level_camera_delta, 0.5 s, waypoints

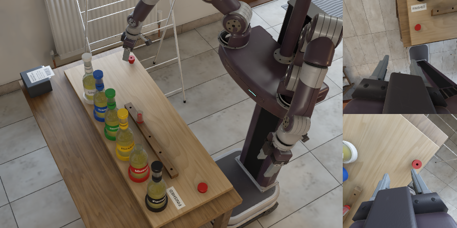R -162 1336 1481, -21 98 4, 25 1 97, 60. L 359 1142 734, -20 98 -3, -17 -1 98, 60. Base. Camera 1478, 3 77 64, 100 -4 0

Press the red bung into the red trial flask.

R506556565499515495500 L500500500500500500500 B500500500
